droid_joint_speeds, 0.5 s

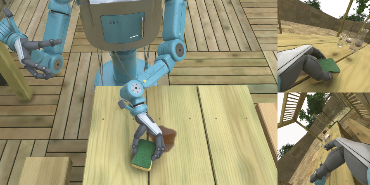R joints 50 18 26 125 72 -88 79, 547 -239 1046, 21 98 1, 97 -21 -14, 96, tips 15 -12 123, 21 106 124, 4 106 125. L joints 73 -7 -52 58 -20 -71 137, 784 10 785, 75 -36 -56, -44 -90 0, 51, tips 15 -14 125, 21 -78 125, 4 -81 125. Torso joints 123. Camera 1098 -49 1559, -59 8 -80, 13 99 0

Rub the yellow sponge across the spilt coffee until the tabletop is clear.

[0.00, 0.00, 0.00, 0.00, 0.00, 0.00, 0.00, 0.00, 0.000, 0.000, 0.000, 0.000, 0.000, 0.000, 0.000, 0.000, 0.000, -0.03, 0.09, -0.15, 0.08, 0.06, -0.03, 0.11, 0.63, 0.000, 0.000, 0.000, 0.000, 0.000, 0.000, 0.000, 0.000, 0.000, 0.000]
